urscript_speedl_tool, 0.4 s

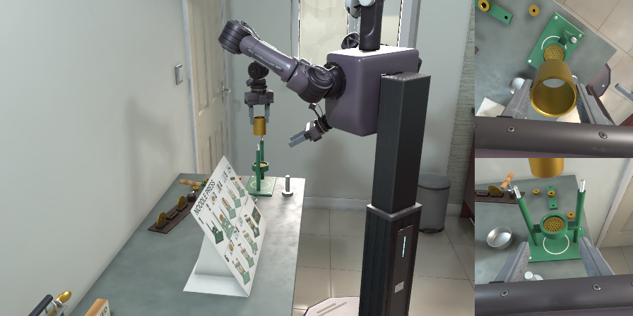R 211 593 1739, -83 53 15, 18 0 98, 64. L 75 506 1762, 0 100 0, 95 0 31, 54. Base. Camera 809, -1 36 93, 100 3 0

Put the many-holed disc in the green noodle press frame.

speedl(in_tool([0.000, 0.000, 0.000, 0.00, 0.00, 0.00]), a=5) # right
rq_move(107) # right
speedl(in_tool([-0.001, 0.001, 0.017, 0.00, 0.00, 0.00]), a=5) # left
rq_move(154) # left
set_base([0.000, 0.000, 0.000])
